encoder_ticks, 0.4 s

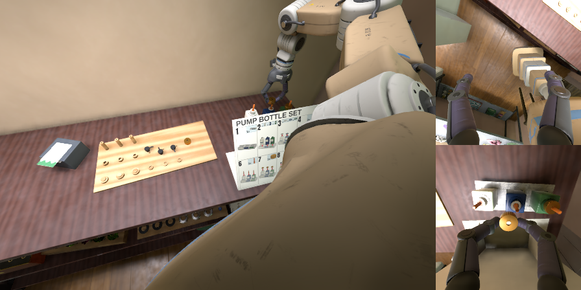R joints 121 76 -140 64 -75 15 -155, 285 -659 1000, 0 1 -100, -62 -79 -1, 25, tips 0 -21 145, 0 21 146. L joints 154 29 -132 97 -84 51 -131, 355 310 1280, 0 0 -100, 0 -100 0, 126, tips 0 75 146, 0 -74 147. Torso joints 608. Base. Head -48 53. Camera 65 -58 1469, 40 -44 -80, -74 -67 0
3424,2915,460,2780,1196,2221,287,25,0,-21,145,0,21,146,3801,2378,541,3146,1095,2634,559,126,0,75,146,0,-74,147,608,0,0,2048,1501,2655

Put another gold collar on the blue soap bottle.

3407,2907,458,2773,1209,2226,291,11,0,0,137,0,-9,132,3802,2378,542,3147,1094,2634,560,126,0,75,146,0,-74,147,608,0,0,2048,1501,2654
